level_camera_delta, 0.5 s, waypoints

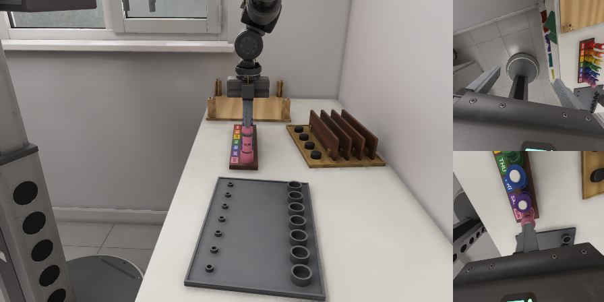R 59 331 908, 1 100 0, 100 -1 -7, 0. L -300 55 1278, 0 100 0, 85 0 -52, 110. Camera 473, 0 42 91, 100 0 0

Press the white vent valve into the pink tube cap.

R501495499499500501501 L504500501500500500500
